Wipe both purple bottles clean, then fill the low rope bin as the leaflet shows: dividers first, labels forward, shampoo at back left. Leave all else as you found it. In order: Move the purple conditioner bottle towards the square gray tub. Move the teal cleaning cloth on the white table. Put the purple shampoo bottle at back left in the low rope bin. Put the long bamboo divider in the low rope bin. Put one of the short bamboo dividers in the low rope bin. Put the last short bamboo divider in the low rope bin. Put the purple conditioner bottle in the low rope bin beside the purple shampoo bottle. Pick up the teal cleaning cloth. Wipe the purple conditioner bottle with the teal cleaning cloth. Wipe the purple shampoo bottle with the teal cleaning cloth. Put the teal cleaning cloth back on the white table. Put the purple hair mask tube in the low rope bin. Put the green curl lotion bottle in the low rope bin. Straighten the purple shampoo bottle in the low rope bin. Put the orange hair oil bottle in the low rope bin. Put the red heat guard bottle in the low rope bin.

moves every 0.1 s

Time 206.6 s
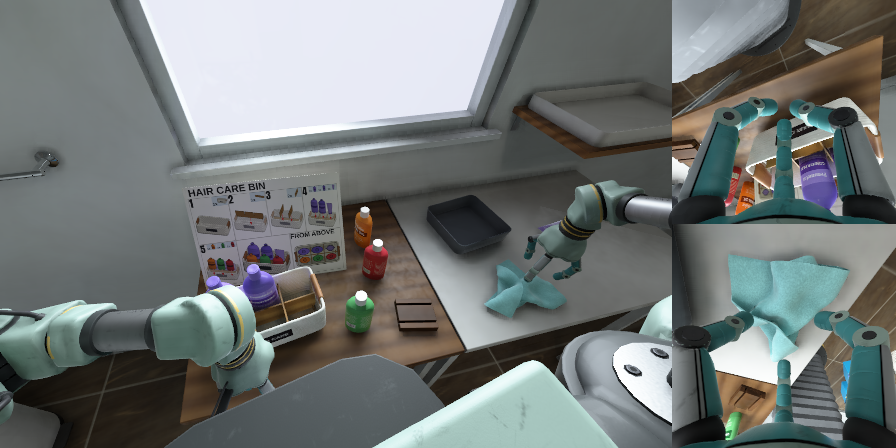C546 R630653355501600500509500400073t500455646i539523647m461522647e625557295 L459642286501600499407501464017t500516646i515492647m486492646e389587276 E477546

R498499499
R497499499
R497498498
hold
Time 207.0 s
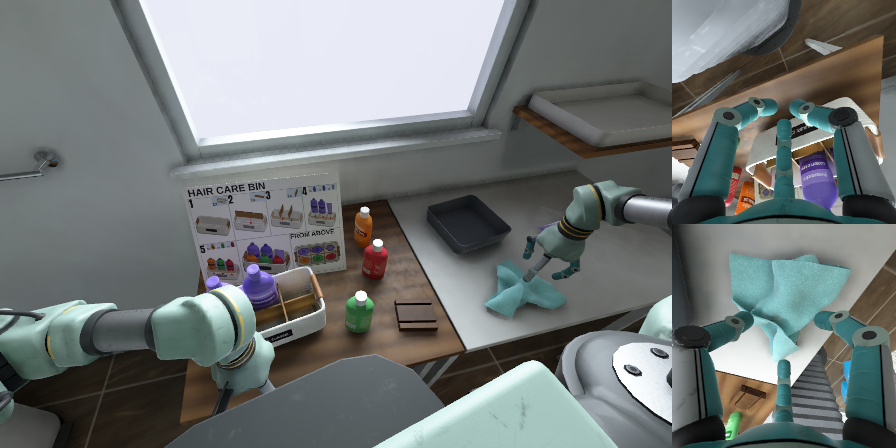C546 R629653355501600500509500400073t500455646i539523647m461522647e625557295 L459642286501600499407501464017t500516646i515492647m486492646e389587276 E477546

hold
hold
R498512499500500501500
R498525498
R497533498
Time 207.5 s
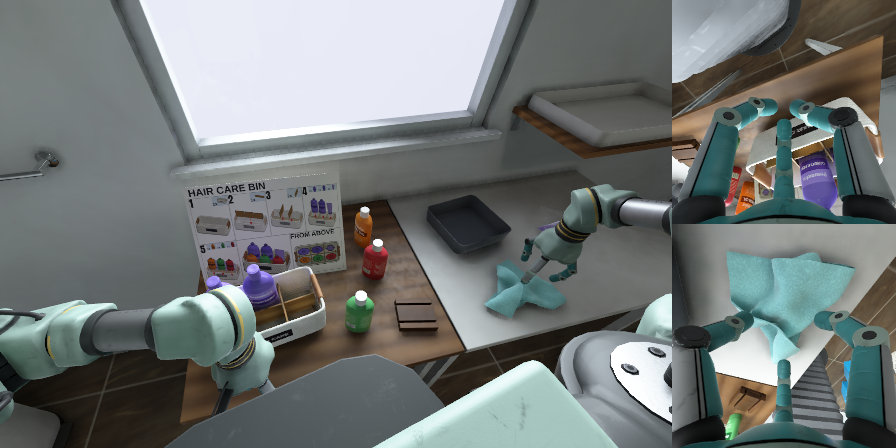C546 R629657355500600500509500400073t500455646i539523647m461522647e623559297 L459642286501600499407501464017t500516646i515492647m486492646e389587276 E477546

R498533498e488513519
R498530498e487513520
R499527498
R499525498
